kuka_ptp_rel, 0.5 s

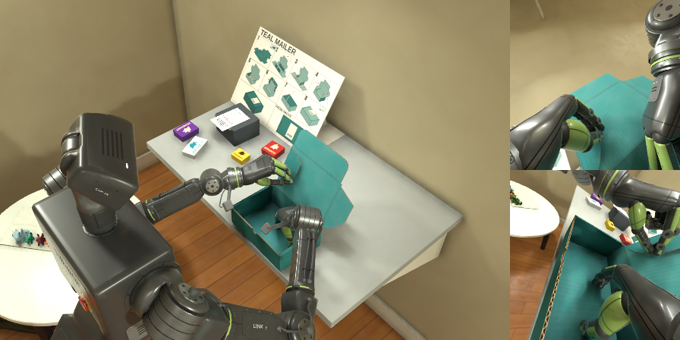R joints 43 17 -47 84 57 -69 -25, 509 -9 817, 1 1 -100, 40 92 1, 66, tips 15 7 124, 24 88 125, 6 88 125, -10 40 66, -21 39 60. L joints 15 15 -19 99 46 -16 -25, 588 75 934, 73 -41 -55, -48 27 -84, 0, tips 15 -40 124, 24 -50 125, 6 -47 123, -9 -41 60, -21 -40 55. Torso joints 414. Base. Camera -168 -710 2047, 45 55 -70, 77 -64 -1

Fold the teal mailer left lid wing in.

R: PTP_REL {A1 0.02, A2 0.00, A3 0.02, A4 -0.05, A5 0.04, A6 0.00, A7 -0.06}
R: GRIP(69.4)
R: SET_thumb({thumb_x -0.1, thumb_y -1.4, thumb_z -0.2})
R: SET_middle({middle_x -0.6, middle_y -1.1, middle_z 0.1})
L: PTP_REL {A1 7.85, A2 22.83, A3 -17.35, A4 3.02, A5 26.90, A6 10.01, A7 -3.99}
